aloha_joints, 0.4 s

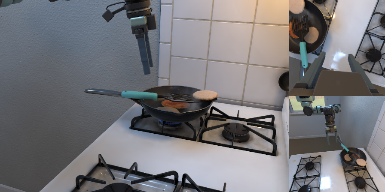R joints -91 93 83 116 92 87 141, 411 214 253, 17 6 -98, 24 -97 -2, 58. Torso joints 739. Camera 680 -519 466, -33 87 -36, 93 36 1
[-1.582, 1.621, 1.454, 2.018, 1.603, 1.526, 2.457, 0.73, 0.739]

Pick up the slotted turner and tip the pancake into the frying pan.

[-1.782, 1.538, 1.540, 1.950, 1.730, 1.399, 2.622, 0.64, 0.739]
